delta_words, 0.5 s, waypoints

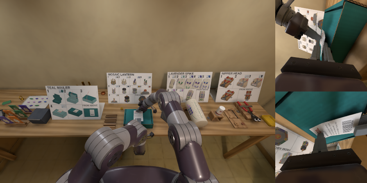R 2 777 570, -50 85 14, -29 -1 -96, 0. L 11 774 470, 0 17 99, -1 99 -17, 13. Base. Camera 865, 0 70 72, 100 0 0

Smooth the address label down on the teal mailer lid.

R right 1 near 1 tipaway 0 L left 30 up 12 near 25 tipnear 2 open 13 B500500500
